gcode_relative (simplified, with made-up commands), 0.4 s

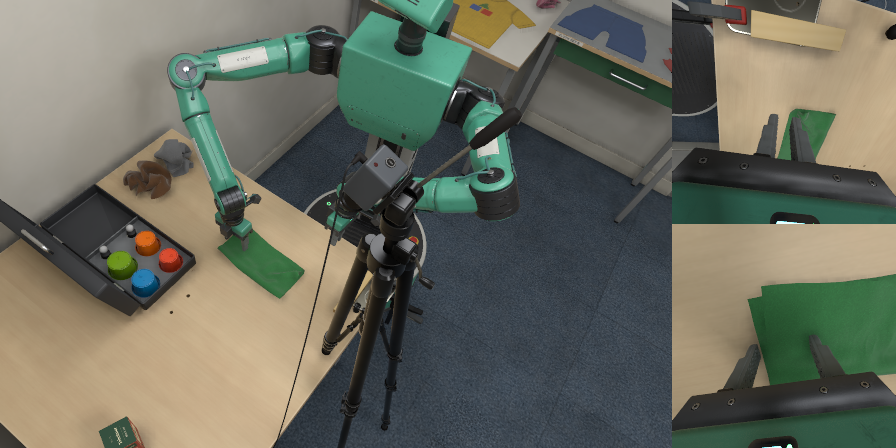R 540 -286 14, 0 4 -100, 17 99 4, 63. L 477 20 170, 16 -6 -99, 97 -16 17, 16. Base. Camera 1292 260 1418, -56 -17 -81, -43 90 11

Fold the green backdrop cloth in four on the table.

T1 G91 G1 X-0.1 Y0.1 Z-1.0 A0.0 B0.0 C0.0 S55.7
